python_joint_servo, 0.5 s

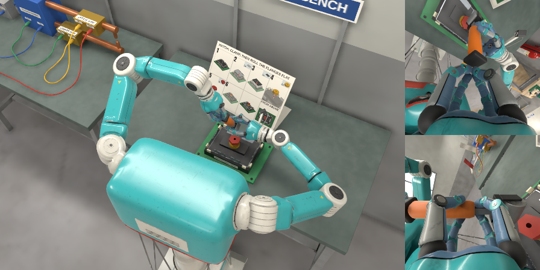R joints 45 48 -51 108 -46 29 -52, 427 -20 238, 5 99 -9, -32 -7 -95, 28, tips 0 -26 122, 14 0 122, 0 15 122, -28 0 122. L joints 100 42 -59 112 -77 80 87, 358 -1 361, 12 -37 -92, 98 -12 18, 3, tips 0 6 124, 10 0 124, 0 -11 123, -8 0 125. Torso joints 512. Base. Camera -456 -358 1522, 50 27 -82, 42 -90 -4
right.servo_j([0.784, 0.834, -0.897, 1.885, -0.799, 0.502, -0.907])
right.gripper.move(0.028)
right.move_thumb(0.000, -0.026, 0.122)
right.move_index(0.014, 0.000, 0.122)
right.move_middle(0.000, 0.015, 0.122)
right.move_ring(-0.028, 0.000, 0.122)
left.servo_j([1.745, 0.729, -1.028, 1.959, -1.352, 1.399, 1.510])
left.gripper.move(0.003)
left.move_thumb(0.000, 0.006, 0.124)
left.move_index(0.010, 0.000, 0.124)
left.move_middle(0.000, -0.011, 0.123)
left.move_ring(-0.008, 0.000, 0.125)
torso.move(0.512)
base.move(0.000, 0.000, 0.000)

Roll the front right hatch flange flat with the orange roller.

right.servo_j([0.787, 0.827, -0.897, 1.872, -0.798, 0.507, -0.910])
right.gripper.move(0.013)
right.move_thumb(0.000, -0.004, 0.111)
right.move_index(-0.015, 0.003, 0.101)
right.move_middle(0.003, -0.015, 0.101)
right.move_ring(0.002, 0.003, 0.106)
left.servo_j([1.741, 0.730, -1.030, 1.954, -1.353, 1.399, 1.502])
left.gripper.move(0.000)
left.move_thumb(0.000, -0.003, 0.120)
left.move_index(-0.003, 0.000, 0.118)
left.move_middle(0.000, 0.002, 0.118)
left.move_ring(0.006, 0.000, 0.118)
base.move(-0.109, -0.014, 0.161)
